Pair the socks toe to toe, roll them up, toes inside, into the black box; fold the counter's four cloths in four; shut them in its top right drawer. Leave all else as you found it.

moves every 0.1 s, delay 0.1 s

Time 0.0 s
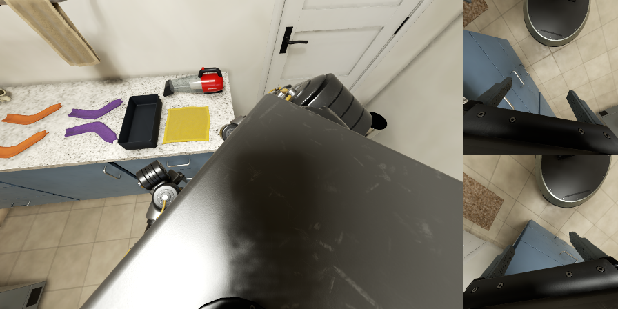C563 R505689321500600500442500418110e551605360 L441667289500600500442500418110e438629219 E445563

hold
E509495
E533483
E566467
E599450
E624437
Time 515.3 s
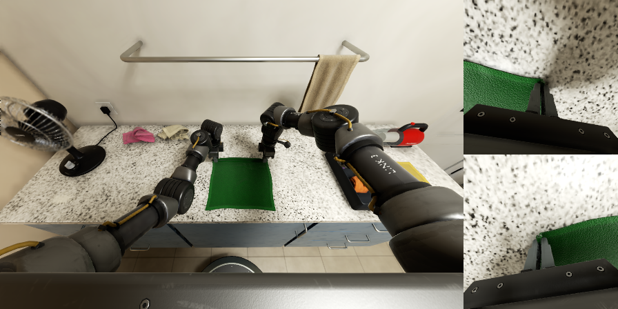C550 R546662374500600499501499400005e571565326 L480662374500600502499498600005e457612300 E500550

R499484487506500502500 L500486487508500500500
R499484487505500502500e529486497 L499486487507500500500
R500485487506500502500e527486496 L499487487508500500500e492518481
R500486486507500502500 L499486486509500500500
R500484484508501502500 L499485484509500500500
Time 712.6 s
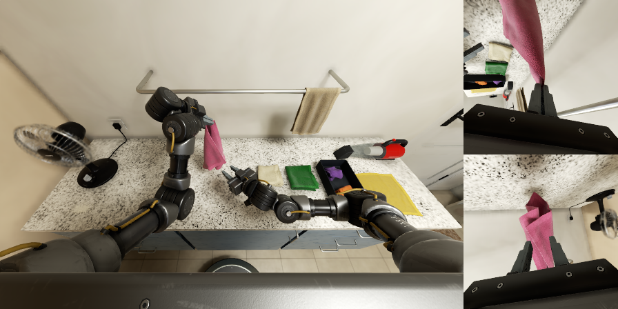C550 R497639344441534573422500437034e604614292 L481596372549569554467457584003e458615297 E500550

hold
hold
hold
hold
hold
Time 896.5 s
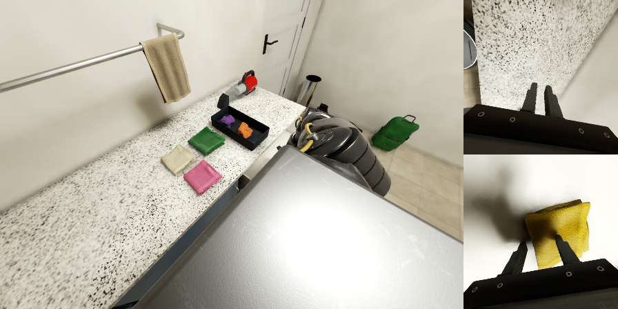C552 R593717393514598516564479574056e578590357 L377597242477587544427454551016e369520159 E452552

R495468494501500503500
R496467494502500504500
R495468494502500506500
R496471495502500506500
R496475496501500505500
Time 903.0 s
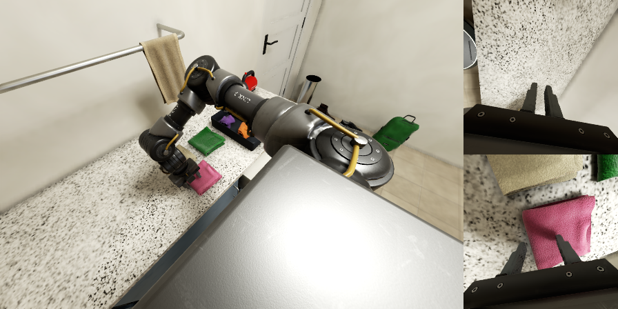C552 R459656330513598514568481571059e485553356 L377598242477587544427454551016e369520159 E452552

R500506500
hold
hold
R500501500498500502500
R500502500496500503500
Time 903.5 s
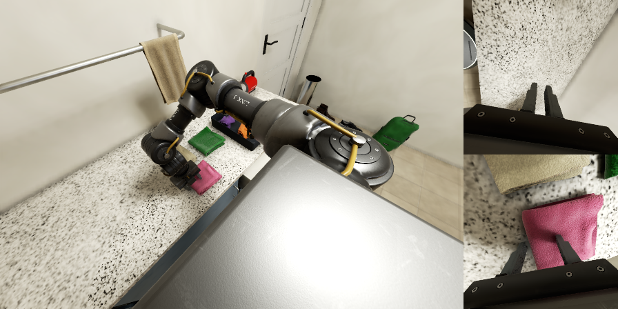C552 R459659330513598514568481571059e485555355 L377598242477587544427454551016e369520159 E452552

R500502500497500503500
hold
R500501500
hold
R500501500499500500492
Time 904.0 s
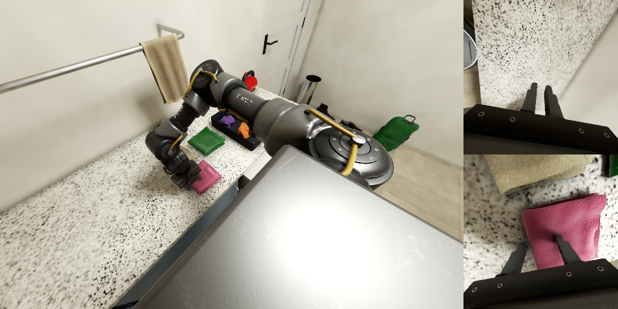C552 R459659330509599511568486572059e488556357 L377598242477587544427454551016e369520159 E452552

R502501501
R503501503
R504502504
R503502503500500500492
R504502504
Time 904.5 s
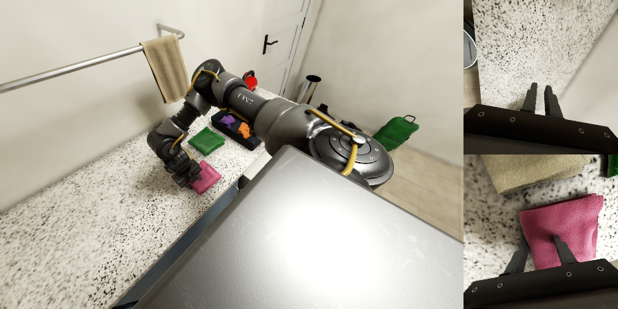C552 R460659331509599510568486572051e489555358 L377598242477587544427454551016e369520159 E452552

R504502504500499500492
R505502505
R504502504499500500492
R504502505
R503502503500500501492
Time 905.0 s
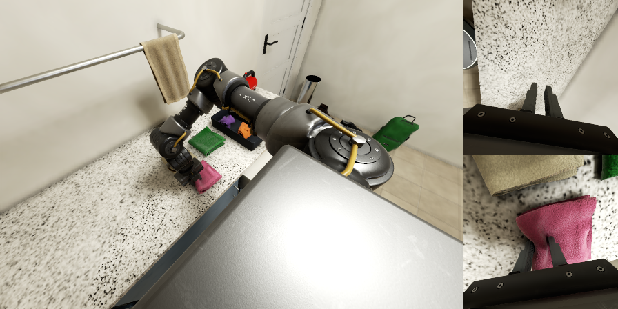C552 R462659333510599510568486572029e491555360 L377598242477587544427454551016e369520159 E452552

R503503503
R501503501500500500492
hold
R500503500499500500492
hold
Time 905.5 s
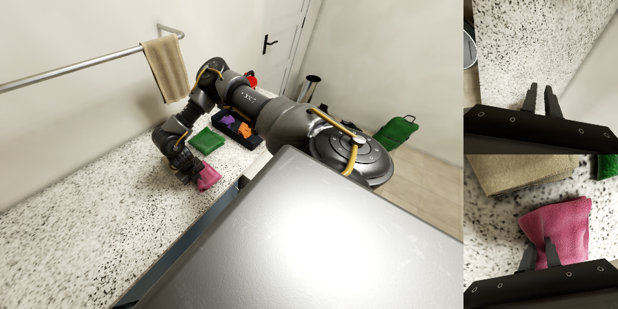C552 R462659334510599511568486572018e492555360 L377598242477587544427454551016e369520159 E452552

hold
R502495502
R504487505500500500493
R505481507
R505477507
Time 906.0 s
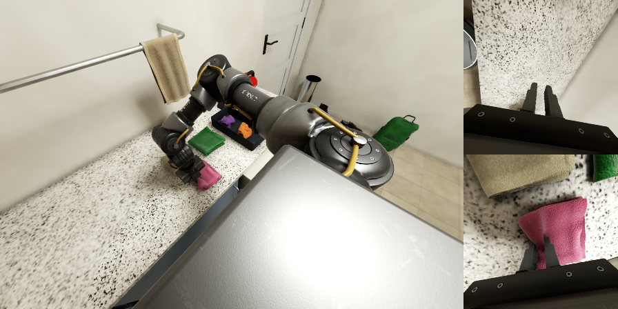C552 R463656335509599510568486572015e493553361 L377598242477587544427454551016e369520159 E452552

R506475507501500502500e512477507
R506473510502500504500
R507472511503499505500
R508471513504499506500
R508471513504499507500
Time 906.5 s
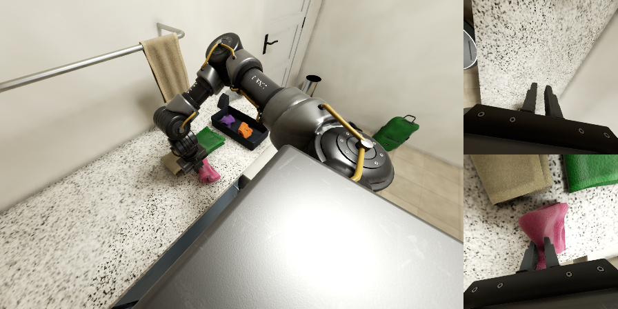C552 R466642339504599513568488572015e501541365 L377597242477587544427454551016e369520159 E452552

R507472514503499507500
R507474516503498507500
R506476517503498507500
R505478516503499507500
R505480516502499507500
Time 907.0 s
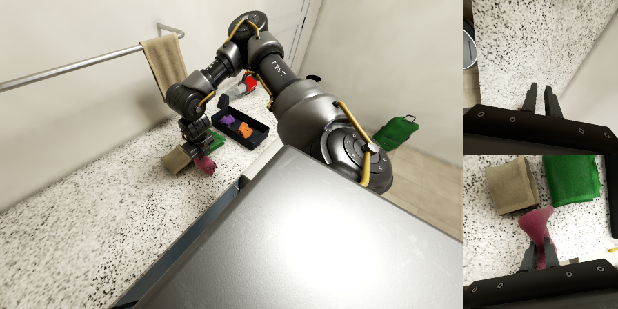C552 R470628347491598519568492573015e516532370 L377597242477587544427454551016e369520159 E452552

R505482514502499507500
R504485512502498506500e526490503
R502491507e513495501
Re506498501
R500500500
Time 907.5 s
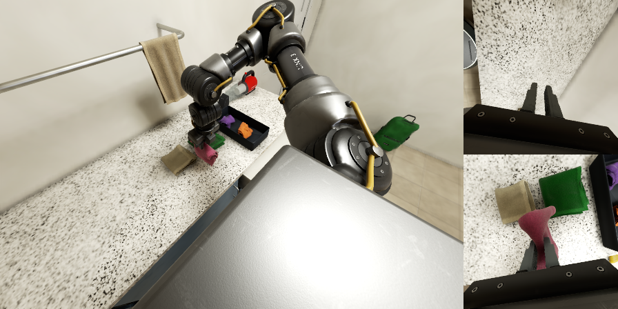C552 R472620354480596522567497575015e529528372 L377597242477587544427454551016e368520159 E452552

hold
hold
hold
hold
hold
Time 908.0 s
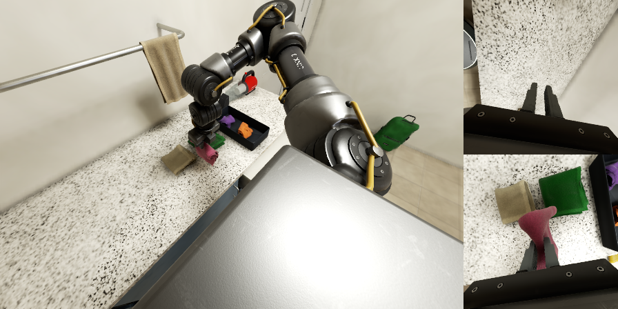C552 R472619354480596522567496575015e529528372 L377597242477587544427454551016e369520159 E452552

hold
hold
hold
hold
hold
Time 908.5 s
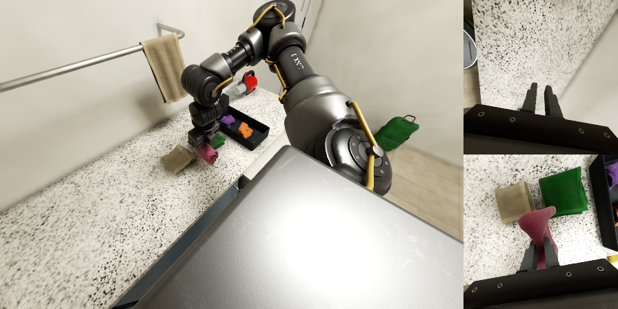C552 R472619354481596522567496575015e529528372 L377597242477587544427454551016e369520159 E452552

hold
hold
hold
hold
hold
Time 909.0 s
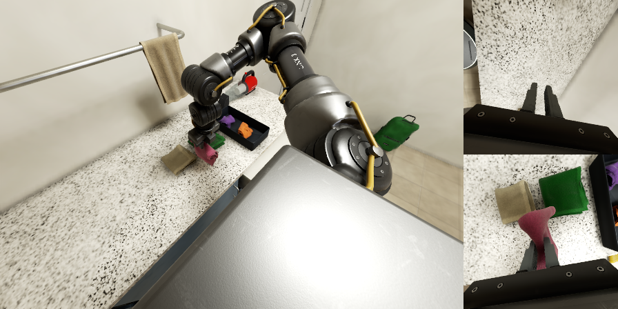C552 R472619354481596522567496575015e529528372 L377597242477587544427454551016e369520159 E452552

R507496509500500502500
R515492517500500503500
R520490521500499503500
R521490522500499503500
R521490523501500503500
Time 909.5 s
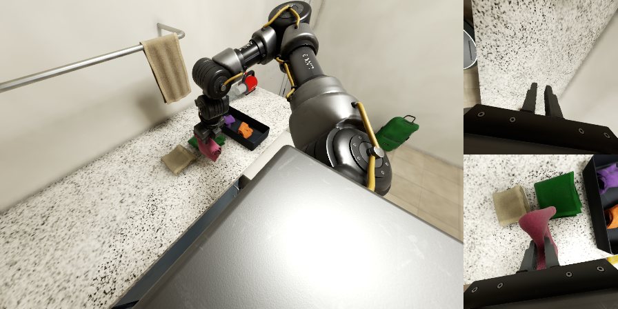C552 R477617360478595522566498575015e541528373 L377597242477587544427454551016e369520159 E452552

R520490522501500502500
R523492520
R526494519500499501500e540505493
R529495520
R530496520
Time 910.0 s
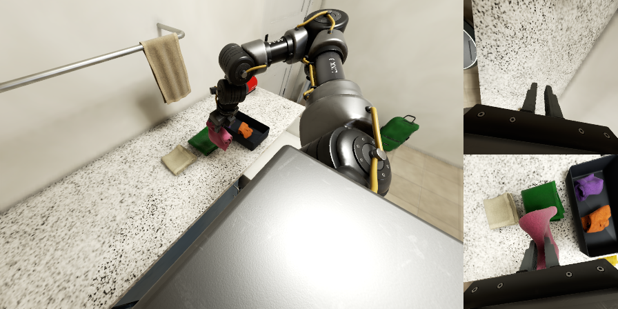C552 R489612371474594523566500575014e563531371 L377597242477587544427454551016e369520159 E452552

R531496521
R531495520
R535497516
R539499513
R542500512
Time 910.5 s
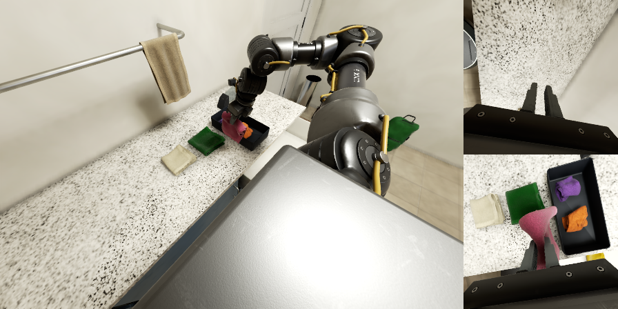C552 R506610382474594522566500576014e584538365 L377597242477587544427454551016e369520159 E452552

R542500511
R542500511
R543500512
R545500512
R546501511500501499500
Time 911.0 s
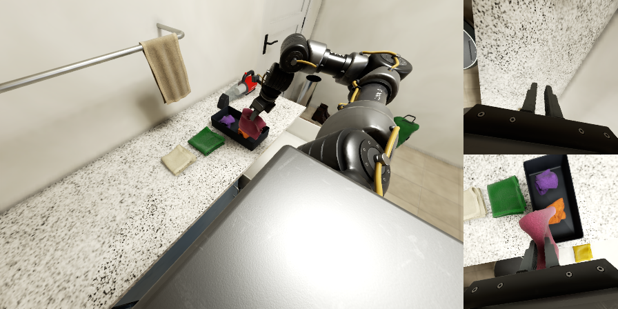C552 R531610389474594522566501575015e606552351 L377597242477587544427454551016e369520159 E452552

R548505505500501496500e523505478
R548510499500501493500e521494479
R550513495500501491500e520492478
R549513494500501491500e519490478
R550513494499501491500e518485478
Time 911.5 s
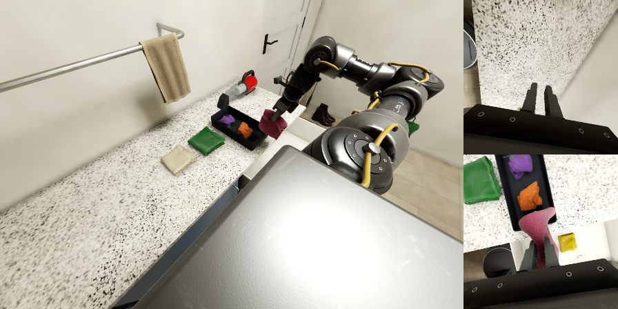C552 R554614390482596523567495574014e615552341 L377597242477587544427454551016e369520159 E452552

R550514494499502492500e515481478 Le500500500
R550513494500502492500e514478478
R548513494501501491500e510474481
R545518495502501491500
R541524495503501491492
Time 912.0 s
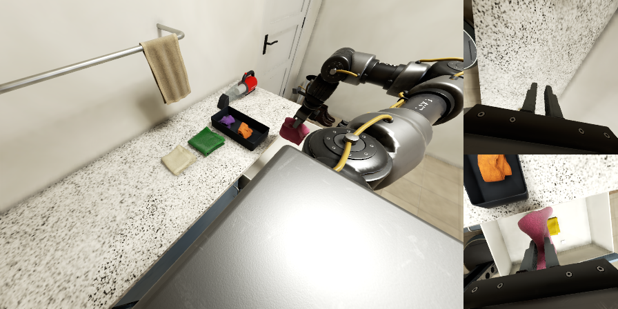C552 R581621387497597522567486573014e623541330 L377597242477587544427454551016e369520159 E452552

R537528496504501492500
R536532496504501492500
R533532497505501492495
R532531497505501491500
R531529496505501492495e503507496
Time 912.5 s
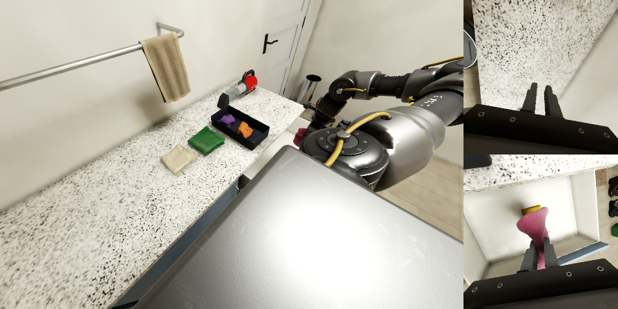C552 R601636386512595528565471570013e626539325 L377596242477587544427454551016e369519158 E452552

R530529496505500492500e502508498
R529528497505500493500e501508500
R527527497505501493500e499508502
R523528498504501494500e496509509
R517530499503500495500e493511514
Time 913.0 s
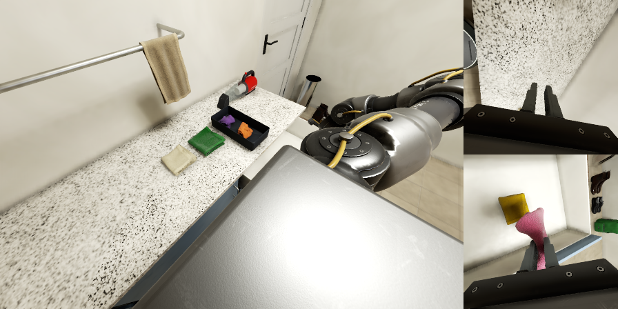C552 R618654384526589536561455566013e625545326 L377597242477587544427454551016e369520159 E452552

R512531500503500495500e489512521
R510531501503500496500e481509531
R509531501502500497500e471507540
R508530501502500496500e467511541
R507529501502500496500e464518540
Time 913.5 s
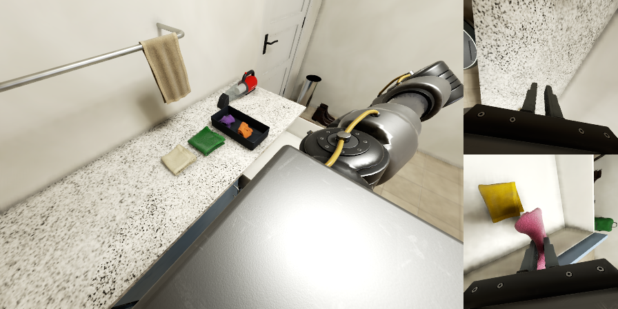C552 R624669384532586540558449564013e617548339 L377597242477587544427454551016e369519159 E452552

R507528501502500497500e464524535
R508528500502500497500e467529526
R507527500502500497500e474531517
R504518498
R501505499501500499500
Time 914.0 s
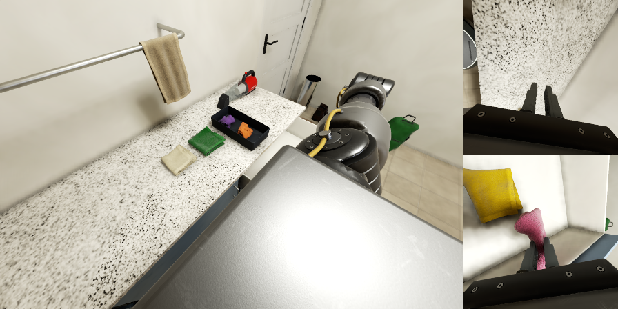C552 R628685385537583542555444562013e600562355 L377597242477587544427454551016e369520159 E452552

hold
hold
hold
hold
hold
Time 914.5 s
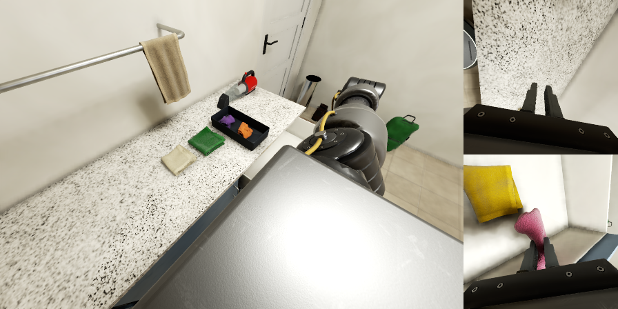C552 R628686385537582543554443562013e599564355 L377597242477587544427454551016e369520159 E452552

hold
hold
hold
hold
hold
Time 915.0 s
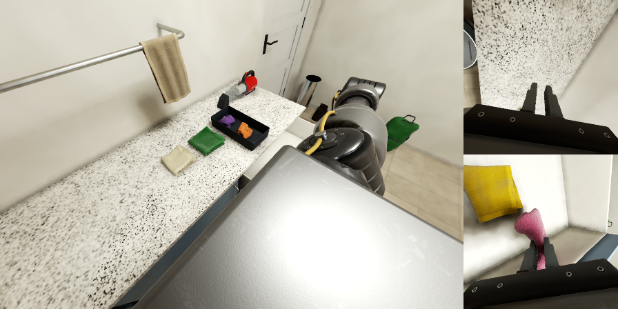C552 R628686385537582543554443562013e598564355 L377597242477587544427454551016e369520159 E452552

hold
hold
hold
hold
hold
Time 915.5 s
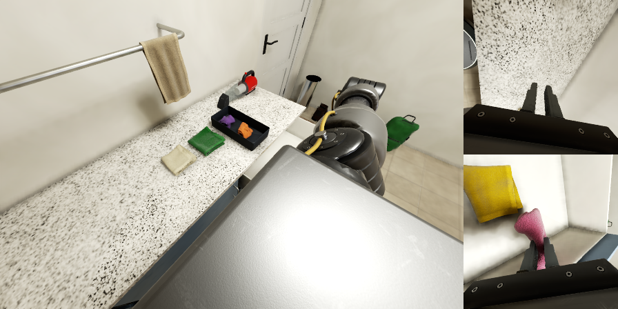C552 R628686385537582543554443562013e598564355 L377597242477587544427454551016e369520159 E452552

hold
hold
R499506497501500499500
R497512494
R496516493e494516500
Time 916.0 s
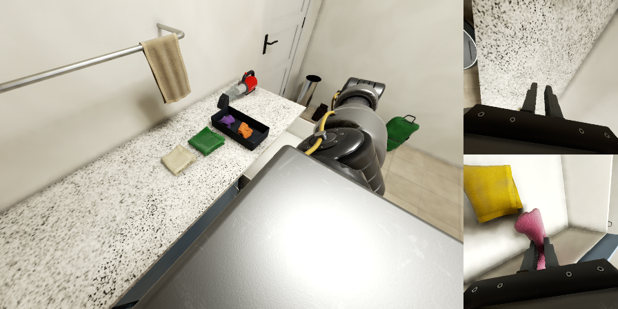C552 R628687384537582543554443562013e598565356 L377597242477587544427454551016e369520159 E452552

R496516492e497516498
R495516490e496515498
R491517489499500500500e496515498
R491516488499500500500e497514497
R489517486499500501500e497515497
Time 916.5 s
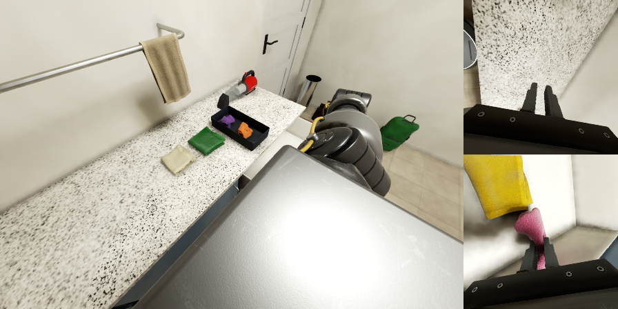C552 R625696380538582543554443562013e595573355 L377597242477587544427454551016e369520159 E452552

R488517485499500501500e497515496
R487519485498500502500e498516495
R487519485497500503500
R487519485495500505500
R487518485493500506500
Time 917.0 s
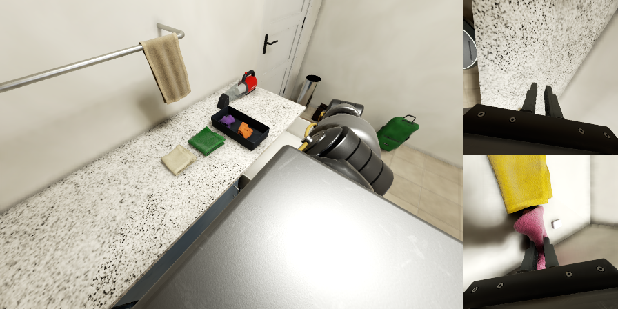C552 R619705372535585540556447564013e594581353 L377597242477587544427454551016e369520159 E452552

R488518486492500507500
R491514490493500507500
R494510494493500506500
R496508495493500506500
R496507496493500506500
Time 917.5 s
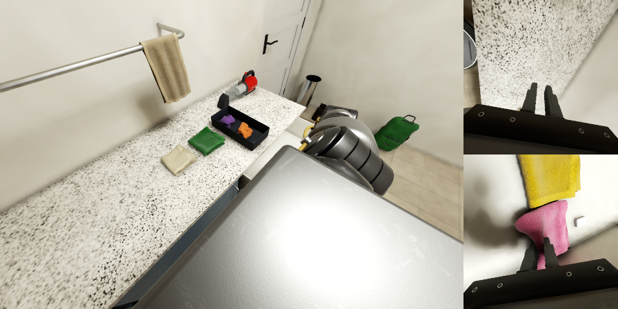C552 R614714366525592529561462569013e592585352 L377597242477587544427454551016e369520159 E452552

R497506496493500506500
R497506497494500505500
R497506497495500505500
R497505497495500504500
R498502498496500503500
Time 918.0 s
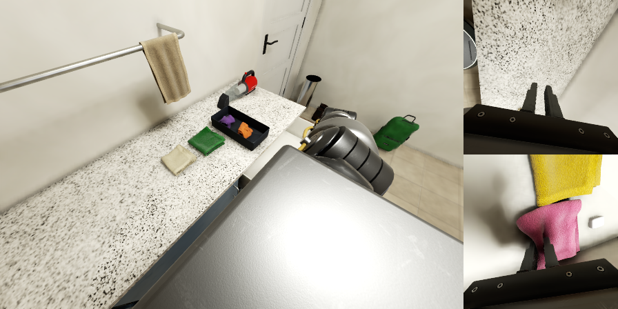C552 R612717364516597518564475573013e592587351 L377597242477587544427454551016e369520159 E452552

hold
R500500499
hold
hold
R500500500
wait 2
R498500498500500500540
